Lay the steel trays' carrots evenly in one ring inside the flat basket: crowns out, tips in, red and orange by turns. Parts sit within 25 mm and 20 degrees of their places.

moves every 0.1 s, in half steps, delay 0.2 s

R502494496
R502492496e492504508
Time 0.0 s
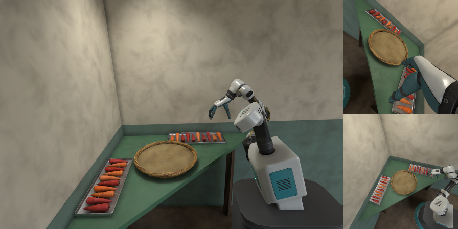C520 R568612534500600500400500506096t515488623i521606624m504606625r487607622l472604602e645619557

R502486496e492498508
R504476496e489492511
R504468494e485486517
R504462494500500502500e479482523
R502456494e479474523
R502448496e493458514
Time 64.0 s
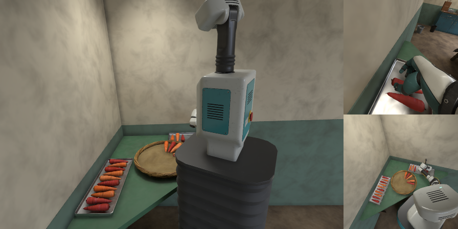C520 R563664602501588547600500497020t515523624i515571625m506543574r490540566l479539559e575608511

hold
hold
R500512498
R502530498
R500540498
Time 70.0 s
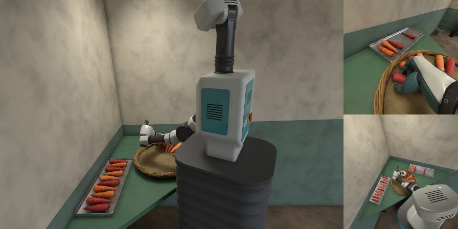C520 R467668555486588545596500529019t516524624i516570625m506545563r490542556l478542551e511610479

R500490496
Rm500500505r500500503l500499503
Rt499500500m500500505r500500503l500499503
Rm500500505r500498506l500499503
Rm500499503l501499503
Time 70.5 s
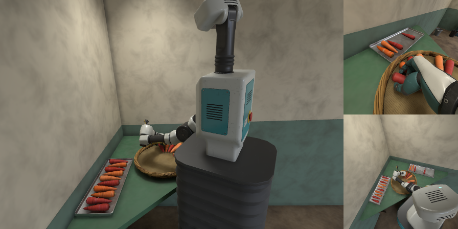C520 R467667555486588545596500529019t515523624i516570625m506543571r490542561l478539555e511610479

Rm500500502
R500490498m500500502r500500502l501500502
R500478498
R514462501498502500500l500500501
R536448508496504500500l500500501
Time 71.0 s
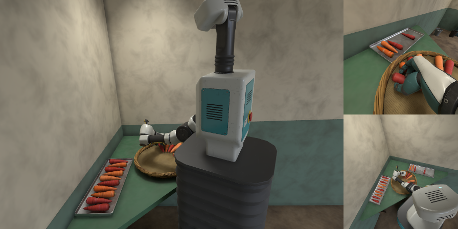C520 R467666555486588545596500529019t515523624i516571625m506543574r490540566l479539558e511610479

R571452522492508502500
R606470536488512503500
R628488543484514503500
R636494545482514503500
R634494543484514505500
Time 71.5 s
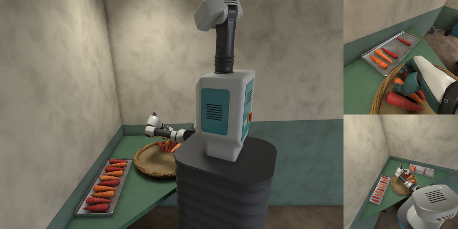C520 R491658563488592537598505520019t515523624i516571625m506543574r490540566l479538559e526617484

R636494543484514505500
R634494543484514505500
R636494543484514505500
R634496543484514505500
R630496541484512507500
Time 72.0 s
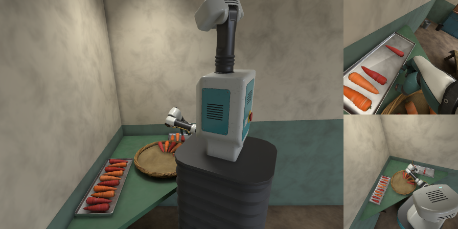C520 R522657573487596526599511509019t515523624i516571625m506543574r490540566l479538559e556618499

R616502536486512507500
R604514532486510505500
R577526524490508503500
R543530512494504504500
R516522503
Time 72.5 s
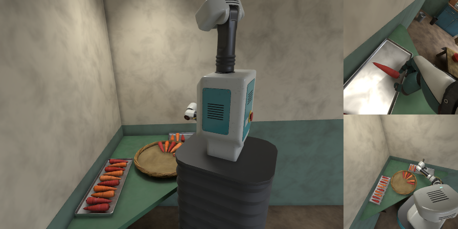C520 R550661583484598515599517498019t515523624i516571625m506543574r490540566l479538559e583604513

hold
R498500498
hold
hold
R498514498
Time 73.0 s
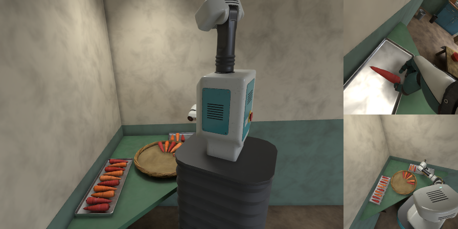C520 R552664583483598514598518497019t515523624i516571625m506543574r490540566l479538559e584604513

R498530498
R496540498
R496540498
R498532498
R500522498t500505500i499495500
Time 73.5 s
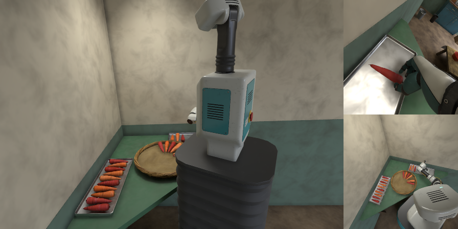C520 R552673583483598514598518497019t515523624i516571625m506543574r490540566l479538559e579608510

R500510498
Ri500495500
R500498498i501496499
Rt501510498i502488497m500500498r500500498l500501499
Rt502518495i503482494m500500497r500500497l501500497
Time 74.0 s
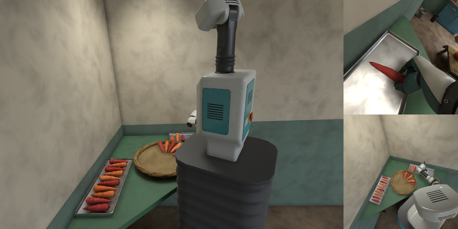C520 R552675583483597514598518497015t515525625i515568626m506543574r490540566l479538559e577609509

Rt502520494i502481494m500500497
Rt502521494i502481494m500500497r500500497l501501497
R498488498m500500497r500500497l501500497
R498476498i503481494m500500497
R498450496500496500500m500500497r500500497l500500498
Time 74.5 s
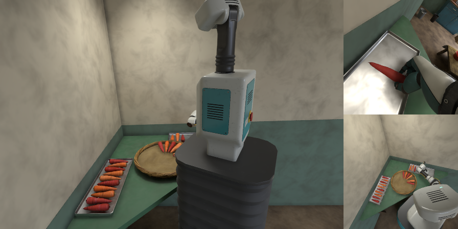C520 R552675583483598514598518497013t515526624i515566625m507543570r490540562l479539555e577609509

R494422492500492498500
R483410483500476498500m500500497r500501497l500501498
R468424468500454496500
R458448458500438494500m500500497r500501498
R452472455500432494500
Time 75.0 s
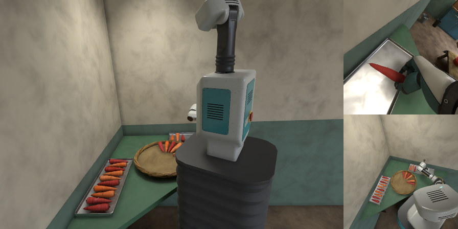C520 R549659580482598512598516514013t515526624i515566625m507543566r491541558l479540552e588603512

R452488455502430496500m500501498r499501499l500501499
R452496457502432496500
R452498455502432496500
R452498455504432496500m500501499r500501499l500501500
R452498455504432498500
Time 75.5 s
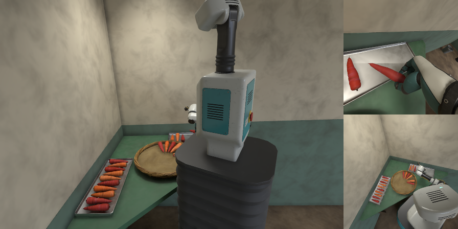C520 R537655568483598502573511568014t515526624i515566625m507544563r490542557l479541551e594606504

R452498455504432498500
R452496455506432498500
R452498453506432498500
R452498455506432500500
R452498455504432500500
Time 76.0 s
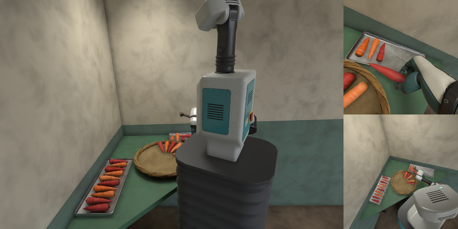C520 R524655556486599496515506599014t515526624i515566625m507545562r490543556l478542551e598610495

R452498455504432500500
R452498455506434500500
R454500458506436502500
R458504462504442502500
R468510470502456502500
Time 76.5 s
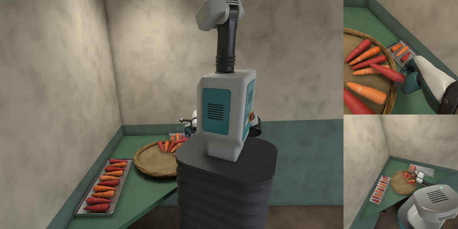C520 R513656545489599494458501591014t515526624i515566625m507545562r490543556l478542551e601610490

R479514483500474502500
R490512491500488502500
R496506496
hold
R498498500500500500500
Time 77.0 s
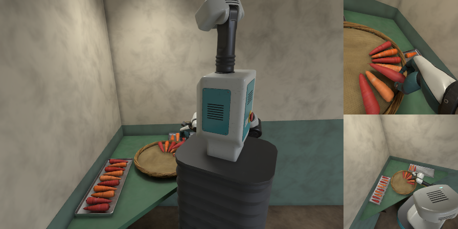C520 R509658541489599492443500582014t515526624i515566625m507545562r490543556l478542551e601612488

hold
R498498500
R498508498
R498522498
R498534498
R498538498t501516496i502486496
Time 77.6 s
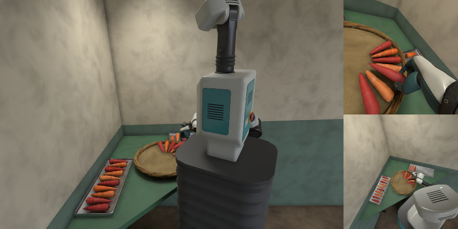C520 R509660541489599492443500582014t515526624i515566625m507545562r490543556l478542551e600613486

R498530500t501505499i501495499
R496520500t500499500i500501500
R498506500t500497500i500503500
R498496498t500497500i500503500
R498492498
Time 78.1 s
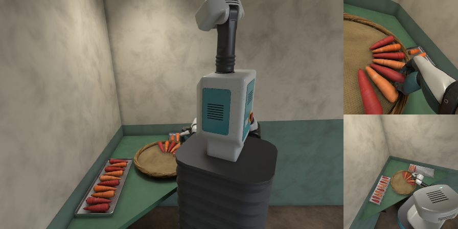C520 R509668541489599492443500582017t515525624i515568625m507545562r490543556l478542551e597616482

Rm500500501r500500501l500500501
Rm500499504r500499502
Ri500501500m500498507r500497503l501497503
Rm500498507r500498506l501497504
Rm500500506r500500504l500499503
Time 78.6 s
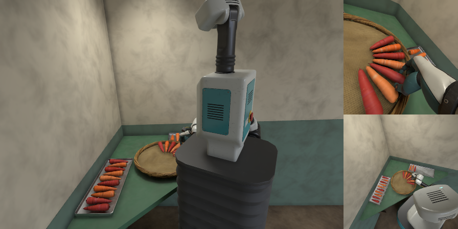C520 R509667541489599492443500582020t515523624i515570625m507544565r490542558l478542552e597615482

R498498500m499501505r500500503l500500502
Rm500500502r500500502l501499502
Rm500500502r500499503l500500502
Rr500500502l500500502
Rr500500502l500500502
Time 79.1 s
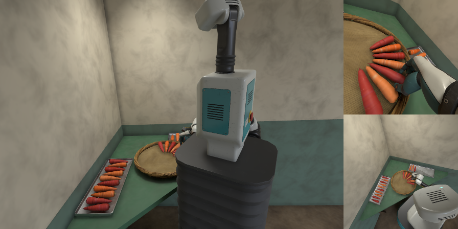C520 R509667541489599492443500582020t515523624i515571625m506543573r490540563l479539557e597615483

Rm500500501
hold
R496492500
R496478500l500501501
R495462514502494496500
R492450536507484490500
R485454565511472487500
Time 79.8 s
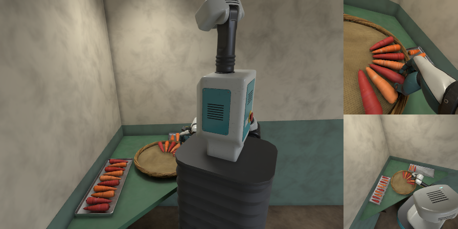C520 R509665542489599492443500582020t515523624i515571625m507543574r490540566l479539559e598614485

R481472587515462483500
R481488595517458483500
R481494591519460485500
R481496587521462487500
R484496583521462487500
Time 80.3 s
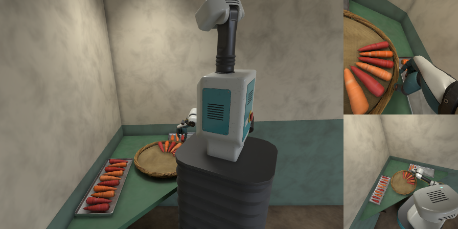C520 R506658564503600504420500559020t515523624i515571625m507543574r490540566l478539560e591608503

R486496579521464489500
R486496577521464491500
R488500575520466493500
R488498571520466495500
R490500568520468495500
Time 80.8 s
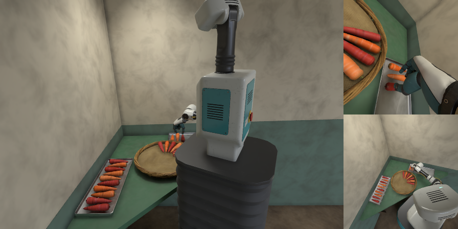C520 R502658585508597523405500531020t515523624i515571625m507543574r490540566l478539560e578607512

R491504564518470497500
R491512556516474497500
R494518546514480499500
R496522530510486499500
R497522514506492500500
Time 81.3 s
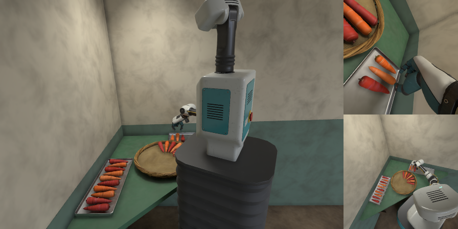C520 R500660601504593537400500509020t515523624i515571625m507543574r490540566l478539560e565604517

R498516504504496500500
hold
hold
hold
hold
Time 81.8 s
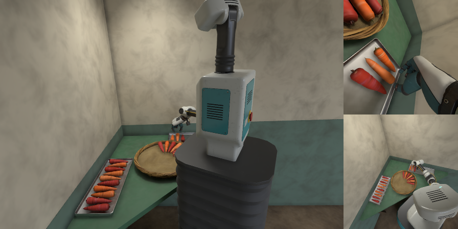C520 R499665605501591541400500504020t515523624i515571625m507543574r490540566l478539560e561604518

hold
R502494496
R504494496
hold
hold
hold
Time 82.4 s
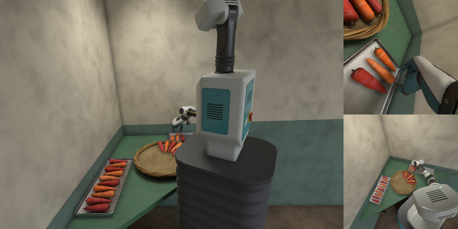C520 R500664604502591541400500504020t515523624i515571625m507543574r490540566l478539560e562604518

R500512498
R500530498
R500540496
R500540496
R500530496
R500518496t500505500i500495500
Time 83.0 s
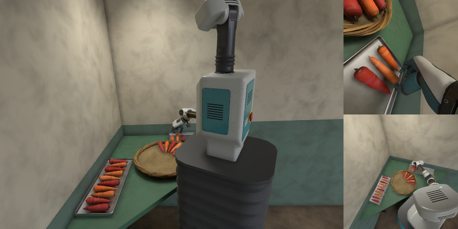C520 R500671604502591541400500504020t515523624i515571625m507543574r490540566l478539560e557605517

R500508496
R500502498t500505500i500495500
Rt501504499i501496499
Rt502511497i502489497m500500498r500501498l501500498
Rt502518494i503482494m500500497r500500497
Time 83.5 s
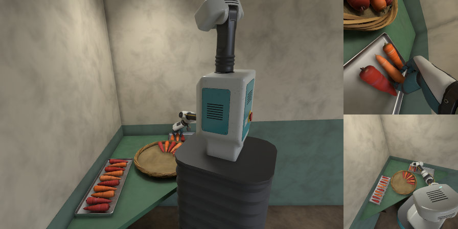C520 R500676605502591541400500504015t514526625i515568626m507543574r490540566l478539560e555604518

Rt502519494i502481494m500500497l501500497
Rt502519494i502481494m500500497r500500497
R500490496m500500497r500500497l500500497
R500480496m500500497r500500497
R498458496m500500497r500500497l500500498
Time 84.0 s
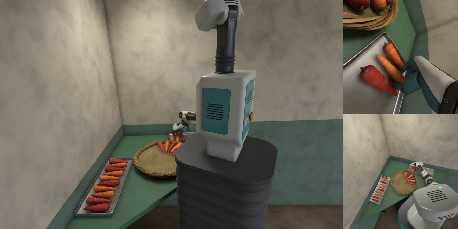C520 R500676605502591541400500504013t515527624i515567625m507543570r490540562l479539557e555604517

R494430492500498500500m500500497r500500497l500501498
R478416469500490498500
R453420437500480496500m500500497r500501498l500501498
R431438410500470494500
R419460396500464492500
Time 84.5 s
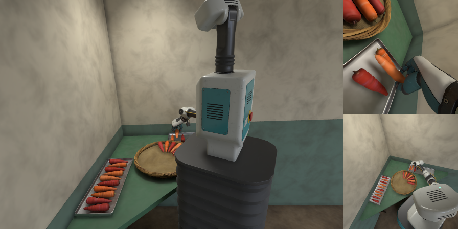C520 R497662601501591541400501499013t515527624i515567625m507543566r491540558l479540553e563606516

R416482389500464492500m500501499r499501499l500501499
R414492389500464492500
R414496389500462492500
R414496389502462492500m500501499r500502499l500500499
R419498396502466492500
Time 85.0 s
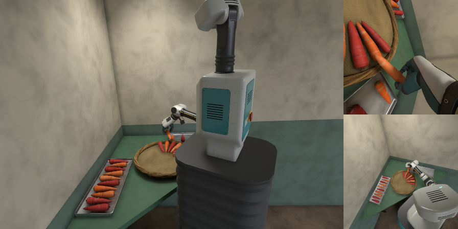C520 R474656572493591541406509466013t515527624i515567625m507544563r490542557l478542552e554614506

R429502408502470494500
R446508429502476496500
R466514454500484498500
R485512477
R496506492500498500500
